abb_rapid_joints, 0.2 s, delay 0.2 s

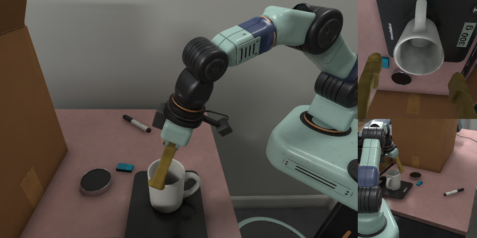R joints -67 45 62 -11 60 39, 262 379 144, 23 14 -96, -53 85 0, 100. Torso joints 618. Camera 26 606 464, 55 -62 -55, -74 -68 3
MoveAbsJ [-66.7,45.2,62.0,-10.5,60.0,38.8], vmax, fine, tool0;
g_MoveTo 100.0;
Set_torso [618.0];

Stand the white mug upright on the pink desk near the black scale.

MoveAbsJ [-66.6,49.2,69.9,-12.2,48.4,41.6], vmax, fine, tool0;
